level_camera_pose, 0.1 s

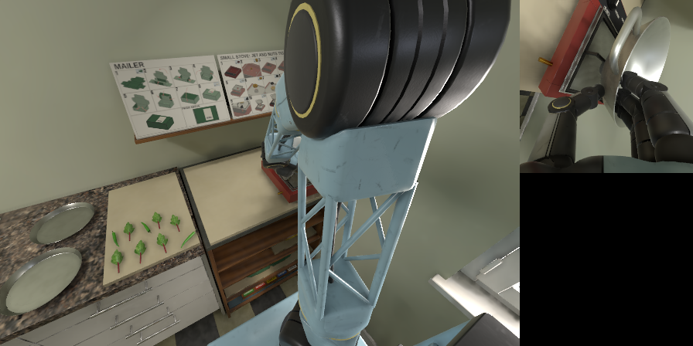R 147 528 699, 36 67 64, 33 -74 58, 0, tips 0 -14 175, 30 12 178, 0 9 178, -30 13 178. Camera 724, 0 63 78, 100 0 0
R537632425536567564533426558000t500500500i500500500m500500500r500500500

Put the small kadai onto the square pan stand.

R537632425537567565533426558001t500499500m500501500
